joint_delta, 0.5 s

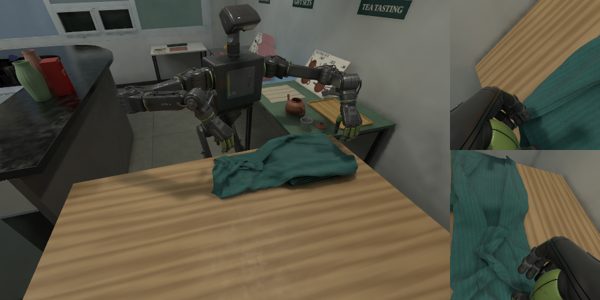R joints 90 78 -80 126 97 -68 13, 371 -241 983, -19 3 -98, 78 62 -13, 25, tips 15 27 124, 21 67 126, 4 66 125, -12 67 121, -28 69 109. L joints 77 54 -66 97 74 -77 20, 537 257 964, -13 5 -99, -93 34 14, 35, tips 15 -22 125, 21 -72 126, 4 -72 125, -12 -72 121, -28 -75 109. Torso joints 384. Base. Camera 979 -520 1488, -70 33 -63, 45 89 -3

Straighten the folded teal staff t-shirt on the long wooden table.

R500500500501500500500499t500500500i500501500m500500500l500500500 L497417472398465482525501t500500500i500500499r500500500l500500500 B500500500
